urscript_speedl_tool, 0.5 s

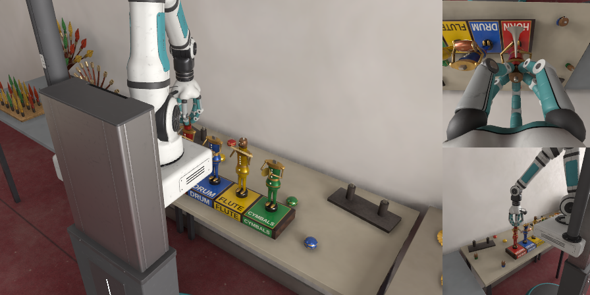R -122 645 1214, 0 100 0, 3 0 100, 22, tips 0 -19 146, 18 -6 146, 11 15 147, -11 16 147, -18 -6 146. Base. Camera 905, 0 53 85, 100 0 0

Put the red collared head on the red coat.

speedl(in_tool([0.001, 0.000, 0.007, 0.00, 0.00, 0.00]), a=5)
rq_move(213)
set_thumb([0.000, -0.038, 0.019])
set_index([0.049, -0.011, 0.027])
set_middle([0.029, 0.042, 0.029])
set_ring([-0.025, 0.043, 0.028])
set_little([-0.042, -0.018, 0.026])
set_base([0.000, 0.000, 0.000])
